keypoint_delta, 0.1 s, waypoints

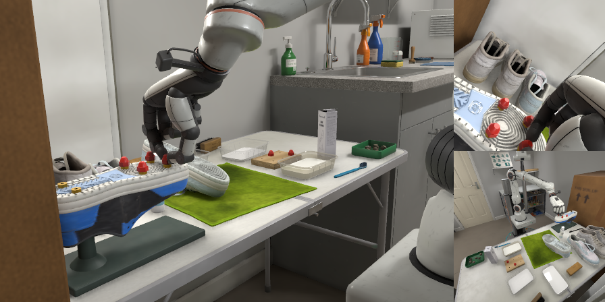R -112 213 781, -8 99 9, -65 -12 75, 2, tips 25 49 155, 26 81 157, 9 64 89, -15 61 80, -32 59 73. Base. Camera 1072, -1 24 97, 100 3 0

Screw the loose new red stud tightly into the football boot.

R496501495503499507519500507t501508497i501491496m500500500r500500500l501500500 B500500500
